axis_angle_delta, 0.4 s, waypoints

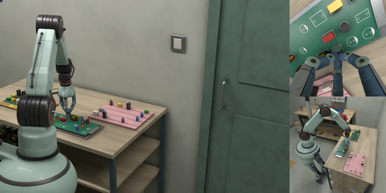R 435 237 63, 0 0 -100, 87 50 0, 0, tips 0 -7 147, 7 4 147, -6 4 147. Base. Camera -924 -955 918, 81 43 -40, 47 -88 1

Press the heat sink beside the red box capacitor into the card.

position: 0.0 0.0 -2.0; thumb: 0.0 1.0 -0.4; index: -1.2 -0.6 -0.6; middle: 1.2 -0.7 -0.7
